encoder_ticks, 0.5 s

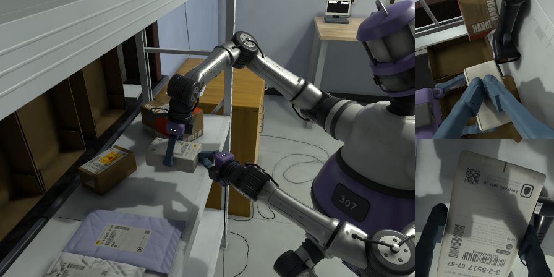R joints -44 140 44 84 -66 81 76, 560 -357 127, 14 -14 -98, -73 -68 -1, 96. L joints 78 -5 -78 70 -70 23 -125, 496 -293 117, 7 -98 -18, -1 18 -98, 0. Torso joints 119. Camera 910 374 676, -46 -71 -53, -84 54 -1
1552,3640,2550,3001,1300,2965,2911,96,2941,1987,1163,2844,1248,2307,621,0,119

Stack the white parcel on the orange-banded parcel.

1717,3530,2480,3123,1293,3059,3072,91,3019,1933,1121,2867,1242,2268,719,0,118
